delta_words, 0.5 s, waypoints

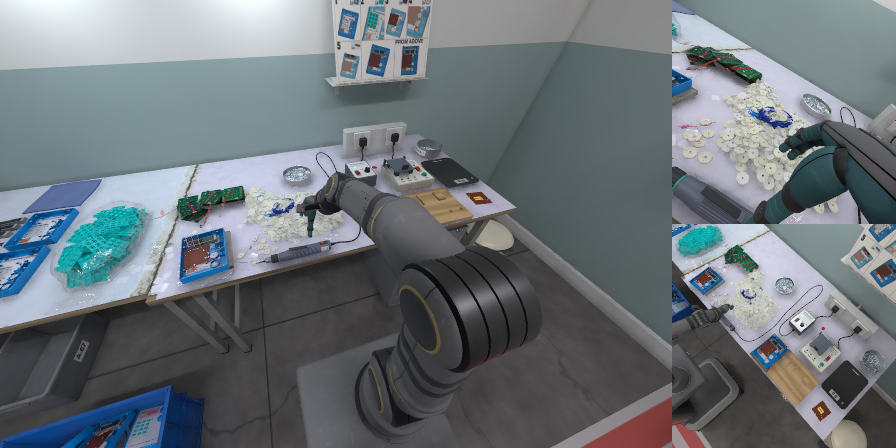R -84 452 458, -31 95 -9, -29 0 96, 74, tips 12 -7 104, 20 80 106, 5 81 105. Base. Head -17 45. Camera 574, 0 71 71, 100 0 0

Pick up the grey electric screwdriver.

R left 25 down 60 near 23 tipaway 5 ccw 1 tipright 17 close 22t500512500i500491499m500490500 B500500500
